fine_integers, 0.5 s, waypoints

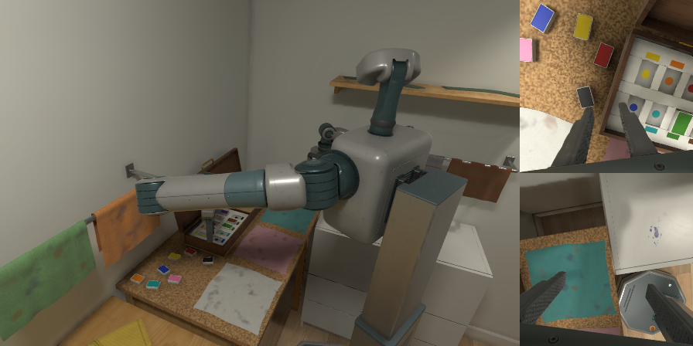R 484 -358 215, 0 0 -100, -99 -14 0, 128. L 562 248 106, 1 0 -100, 78 -63 1, 40. Base. Camera -319 782 910, 66 -60 -44, -65 -75 4
48362,-35839,21546,-23659,20610,-22,12800,56191,24786,10558,28271,13573,75,4045,0,0,0

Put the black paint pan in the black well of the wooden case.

48373,-35818,21508,-23663,20614,-39,12800,52887,28303,4618,27726,14726,-48,4045,-5,8,-3
